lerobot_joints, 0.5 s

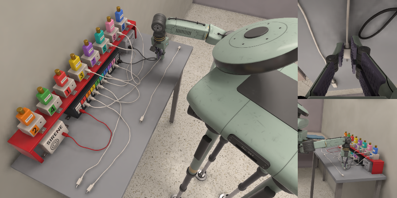R joints 74 107 -76 110 102 -101 115, 658 -161 35, 4 -16 -99, 97 22 0, 13. Torso joints 601. Base. Camera -11 538 894, 45 -40 -80, -67 -74 0
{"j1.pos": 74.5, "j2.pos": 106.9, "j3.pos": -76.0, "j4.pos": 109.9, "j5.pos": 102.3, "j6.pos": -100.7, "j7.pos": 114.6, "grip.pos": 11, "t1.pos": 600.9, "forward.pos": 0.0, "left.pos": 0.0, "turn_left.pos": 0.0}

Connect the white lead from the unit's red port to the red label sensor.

{"j1.pos": 76.4, "j2.pos": 111.3, "j3.pos": -62.9, "j4.pos": 111.9, "j5.pos": 111.6, "j6.pos": -107.3, "j7.pos": 104.3, "grip.pos": 0, "t1.pos": 600.3, "forward.pos": -0.1, "left.pos": 0.0, "turn_left.pos": 0.0}
